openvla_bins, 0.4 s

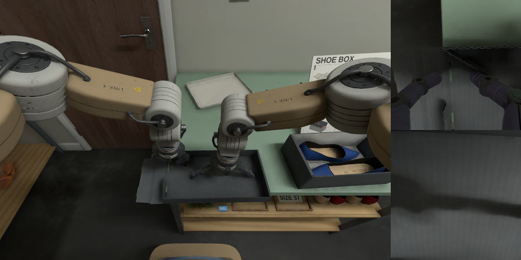R 91 166 618, 1 64 77, 100 -2 1, 126, tips 0 -101 126, 0 102 128. L -84 109 612, -8 49 87, 100 3 7, 36, tips 0 26 146, 0 -26 146. Base. Head 0 50. Camera 1375, 0 -64 -77

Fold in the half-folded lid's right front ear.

128 128 128 128 128 128 255 128 127 129 128 128 128 130 126 129 138 131 118 72 128 128 128 128 128 128 128 128 128 128 128
